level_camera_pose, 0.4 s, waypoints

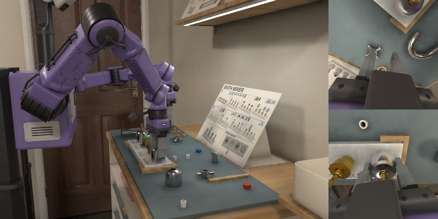R -26 328 999, 0 100 0, 46 0 -89, 51. L 1 271 1288, 0 100 0, -67 0 74, 35. Base. Camera 395, 0 17 98, 100 1 0
R493582500500600500546500411051 L500568572500600500433500574035 B500500500

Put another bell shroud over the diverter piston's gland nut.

R493583500500600500546500411063
